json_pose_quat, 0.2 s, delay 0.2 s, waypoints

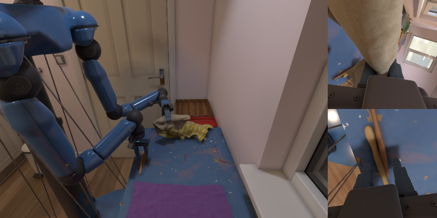R 314 46 870, 5 0 -100, 100 0 5, 38. L 449 207 969, 21 -90 -37, 9 -36 93, 19. Base. Camera 494 -612 1504, -7 87 -48, 100 6 -5
{"right": {"position": [0.314, 0.046, 0.870], "rotation": [0.015, 0.706, 0.708, 0.017], "gripper": 0.038}, "left": {"position": [0.449, 0.207, 0.969], "rotation": [0.556, 0.823, 0.098, 0.061], "gripper": 0.019}, "base": [0.000, 0.000, 0.000]}

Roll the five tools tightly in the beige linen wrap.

{"right": {"position": [0.322, -0.005, 0.893], "rotation": [0.065, 0.703, 0.705, 0.068], "gripper": 0.035}, "left": {"rotation": [0.555, 0.823, 0.098, 0.062], "gripper": 0.017}, "base": [0.000, 0.000, -0.001]}
